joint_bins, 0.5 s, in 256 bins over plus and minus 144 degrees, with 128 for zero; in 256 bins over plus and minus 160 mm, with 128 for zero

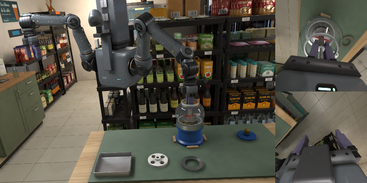R joints 167 -2 146 81 84 81 -129, 428 -345 509, 0 0 -100, 0 -100 0, 94. L joints 155 13 105 117 28 40 71, 211 621 226, 0 0 -100, 80 60 0, 21. Torso joints 755. Base. Camera 1256 967 716, -79 -51 -34, -52 85 -7

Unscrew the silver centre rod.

128 128 128 128 128 128 128 255 128 128 128 128 127 128 180 26 128 128 128 128
